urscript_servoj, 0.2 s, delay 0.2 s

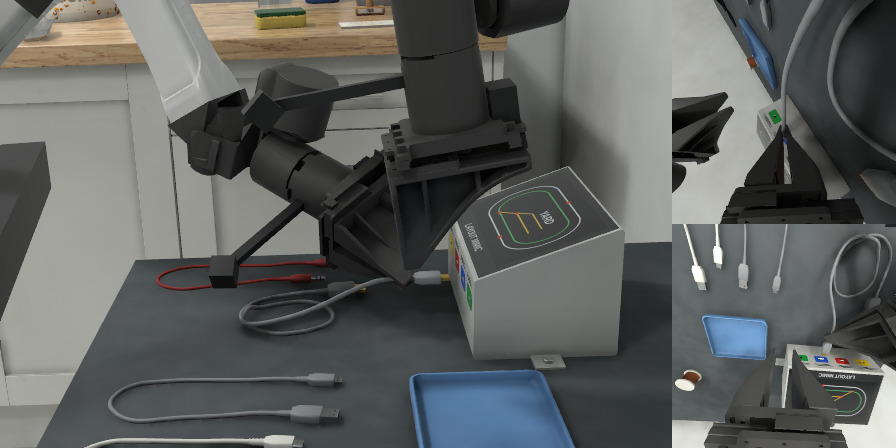R joints 11 46 56 70 92 20, 505 -201 102, 15 -1 -99, 15 99 1, 23. L joints 36 53 99 -44 78 67, 514 -121 46, 64 -71 -29, 6 43 -90, 4. Camera 345 -876 361, 15 93 -32, 99 -17 -4
servoj([0.1997, 0.8028, 0.9807, 1.2149, 1.6089, 0.3518]) # right
rq_move(176) # right
servoj([0.6257, 0.9195, 1.7314, -0.7742, 1.3630, 1.1653]) # left
rq_move(242) # left

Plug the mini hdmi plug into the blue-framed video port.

servoj([0.6171, 0.9386, 1.6849, -0.7410, 1.3492, 1.1565]) # left
rq_move(255) # left
